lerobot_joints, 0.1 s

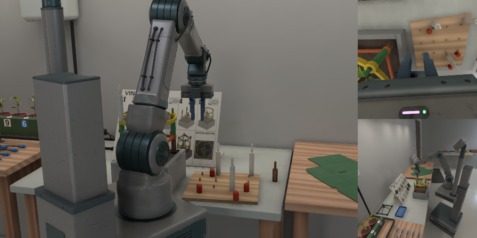R joints -18 22 11 98 -4 60 -2, 509 220 982, 0 1 -100, 52 -85 -1, 24. Torso joints 461. Base. Camera -651 -845 1367, 69 69 -24, 70 -71 -3
{"j1.pos": -17.5, "j2.pos": 22.3, "j3.pos": 10.7, "j4.pos": 98.2, "j5.pos": -4.3, "j6.pos": 59.6, "j7.pos": -1.7, "grip.pos": 21, "t1.pos": 461.0, "forward.pos": 0.0, "left.pos": 0.0, "turn_left.pos": 0.0}

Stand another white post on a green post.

{"j1.pos": -14.7, "j2.pos": 28.9, "j3.pos": 9.5, "j4.pos": 95.2, "j5.pos": -5.3, "j6.pos": 55.6, "j7.pos": -5.4, "grip.pos": 21, "t1.pos": 461.0, "forward.pos": -0.2, "left.pos": 0.0, "turn_left.pos": 0.0}
